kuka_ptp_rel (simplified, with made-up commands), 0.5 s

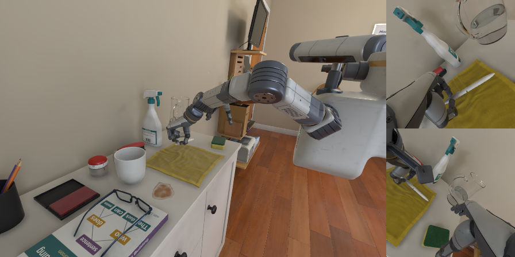R joints 108 11 -88 101 -108 91 -91, 439 55 143, 0 0 -100, 100 0 0, 96, tips 15 -12 123, 21 106 124, 4 106 125, -13 107 122, -28 104 102. L joints -46 133 33 98 83 -40 49, 532 265 68, 1 8 -100, -100 2 0, 1, tips 18 -33 108, 19 -53 108, 6 -45 63, -10 -42 56, -22 -42 51. Torso joints 438. Camera 145 854 396, 45 -83 -34, -87 -49 5

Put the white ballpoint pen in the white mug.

L: PTP_REL {A1 5.31, A2 3.98, A3 9.05, A4 -5.24, A5 -2.83, A6 -22.68, A7 -11.68}
L: GRIP(0.0)
